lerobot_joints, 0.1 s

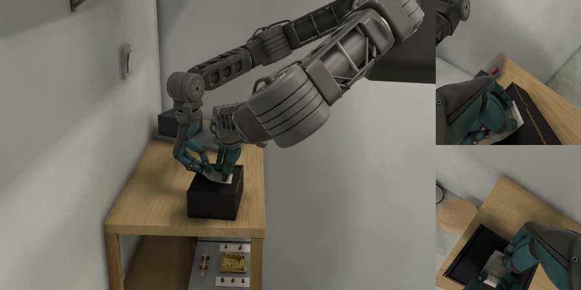R joints 64 -4 -86 63 66 -86 62, 441 119 954, -64 -8 -76, 76 4 -65, 0, tips 15 40 124, 21 50 125, 4 51 125, -12 47 122. L joints 51 62 -89 122 62 -29 -28, 385 114 950, 24 -6 -97, -9 99 -8, 25, tips 15 -27 124, 21 -67 125, 4 -67 125, -12 -68 122. Torso joints 495. Base. Camera 86 1262 1473, 25 -90 -35, -96 -27 -1
{"right_j1.pos": 63.7, "right_j2.pos": -4.1, "right_j3.pos": -86.3, "right_j4.pos": 62.6, "right_j5.pos": 66.1, "right_j6.pos": -86.2, "right_j7.pos": 62.4, "right_grip.pos": 0, "right_thumb_x.pos": 15.1, "right_thumb_y.pos": 39.7, "right_thumb_z.pos": 123.8, "right_index_x.pos": 21.4, "right_index_y.pos": 49.7, "right_index_z.pos": 125.5, "right_middle_x.pos": 3.7, "right_middle_y.pos": 51.0, "right_middle_z.pos": 125.1, "right_ring_x.pos": -12.4, "right_ring_y.pos": 46.5, "right_ring_z.pos": 121.9, "left_j1.pos": 51.1, "left_j2.pos": 61.8, "left_j3.pos": -88.6, "left_j4.pos": 121.7, "left_j5.pos": 61.8, "left_j6.pos": -29.2, "left_j7.pos": -27.6, "left_grip.pos": 26, "left_thumb_x.pos": 15.1, "left_thumb_y.pos": -27.0, "left_thumb_z.pos": 124.4, "left_index_x.pos": 21.2, "left_index_y.pos": -67.2, "left_index_z.pos": 125.1, "left_middle_x.pos": 3.7, "left_middle_y.pos": -67.2, "left_middle_z.pos": 124.9, "left_ring_x.pos": -12.0, "left_ring_y.pos": -68.0, "left_ring_z.pos": 121.7, "t1.pos": 494.8, "forward.pos": 0.0, "left.pos": 0.0, "turn_left.pos": 0.0}

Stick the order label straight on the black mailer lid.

{"right_j1.pos": 63.8, "right_j2.pos": -4.1, "right_j3.pos": -86.3, "right_j4.pos": 62.6, "right_j5.pos": 66.1, "right_j6.pos": -86.2, "right_j7.pos": 62.4, "right_grip.pos": 0, "right_thumb_x.pos": 17.4, "right_thumb_y.pos": 54.6, "right_thumb_z.pos": 118.1, "right_index_x.pos": 20.6, "right_index_y.pos": 43.6, "right_index_z.pos": 123.4, "right_middle_x.pos": 4.1, "right_middle_y.pos": 47.1, "right_middle_z.pos": 123.2, "right_ring_x.pos": -12.4, "right_ring_y.pos": 46.5, "right_ring_z.pos": 121.9, "left_j1.pos": 50.9, "left_j2.pos": 61.7, "left_j3.pos": -88.7, "left_j4.pos": 121.4, "left_j5.pos": 61.9, "left_j6.pos": -29.0, "left_j7.pos": -27.8, "left_grip.pos": 27, "left_thumb_x.pos": 15.3, "left_thumb_y.pos": -26.4, "left_thumb_z.pos": 124.6, "left_index_x.pos": 21.1, "left_index_y.pos": -66.8, "left_index_z.pos": 125.0, "left_middle_x.pos": 3.7, "left_middle_y.pos": -67.0, "left_middle_z.pos": 124.8, "left_ring_x.pos": -12.1, "left_ring_y.pos": -67.9, "left_ring_z.pos": 121.7, "t1.pos": 494.6, "forward.pos": 0.0, "left.pos": 0.1, "turn_left.pos": 0.0}
